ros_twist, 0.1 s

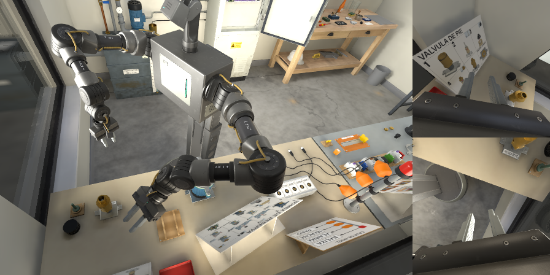R 472 -83 238, 0 0 -100, 100 9 0, 32. L 614 350 331, 79 -7 -61, -9 -100 0, 32. Base. Camera 659 640 1082, -51 -40 -76, -71 70 11

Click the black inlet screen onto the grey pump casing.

right_twist: {linear: {x: 0.000, y: 0.000, z: 0.000}, angular: {x: 0.00, y: 0.00, z: 0.00}}
right_gripper: {position: 0.032}
left_twist: {linear: {x: 0.000, y: 0.000, z: 0.000}, angular: {x: 0.00, y: 0.00, z: 0.00}}
left_gripper: {position: 0.032}
cmd_vel: {linear: {x: 0.000, y: 0.000}, angular: {z: -0.52}}
